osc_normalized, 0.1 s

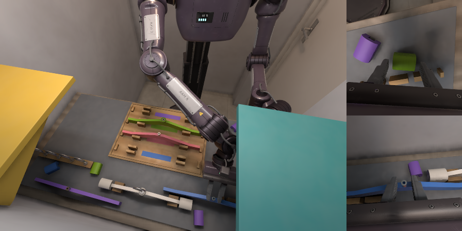R 732 -24 968, 72 -18 -67, -24 -97 0, 28. L 467 221 909, -1 0 -100, 51 86 0, 63. Base. Camera 785 -167 1595, -54 1 -84, 2 100 -1

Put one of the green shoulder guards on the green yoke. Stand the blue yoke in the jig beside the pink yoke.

[0.005, -0.001, -0.008, -0.001, 0.001, 0.006, 1.00, 0.000, 0.000, -0.010, 0.000, 0.000, 0.000, 0.59, 0.000, 0.000, 0.000]
